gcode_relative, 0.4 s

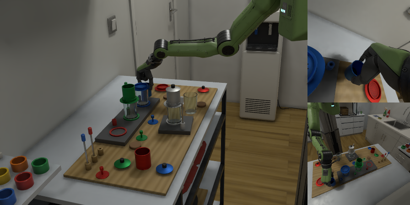R 576 -465 63, 0 0 -100, 64 -77 0, 31, tips 15 14 125, 15 77 126, 6 44 74, -10 40 66. Base. Camera 673 1111 709, -7 -90 -42, -99 11 -6

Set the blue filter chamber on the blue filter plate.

G91 G1 X1.1 Y1.7 Z30.6 A-0.1 B0.0 C-2.3 S15.9
M100 (thumb) -1.0 3.3 0.0
M100 (index) 0.0 -2.3 0.0
M100 (middle) 0.0 0.1 -3.6
M100 (ring) 0.0 0.1 -3.5
